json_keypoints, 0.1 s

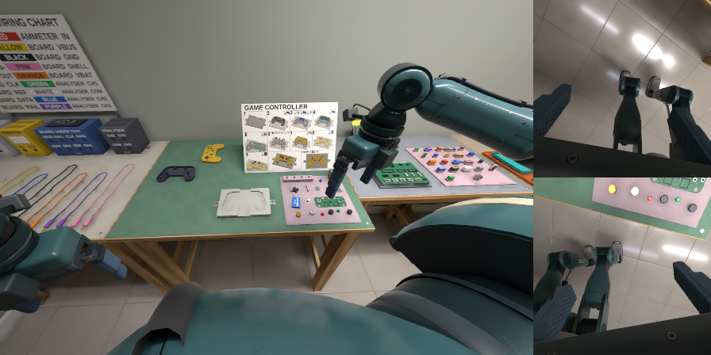R 300 -321 254, -1 11 -99, 11 -99 -11, 110. L 311 221 215, 0 0 -100, 0 -100 0, 110. Base. Head -23 43. Camera 106 -32 547, 68 -28 -68, -38 -92 0
{"right": {"points": [301.7, -334.8, 373.1, 293.2, -257.2, 261.1, 307.4, -385.7, 246.6]}, "left": {"points": [310.2, 220.3, 335.1, 310.9, 155.7, 214.9, 310.5, 285.7, 215.3]}, "base": [0.0, 0.0, 0.000], "head": [-0.395, 0.749]}

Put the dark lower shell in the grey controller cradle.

{"right": {"points": [301.7, -320.0, 374.2, 290.5, -246.0, 260.0, 310.9, -373.9, 249.1]}}
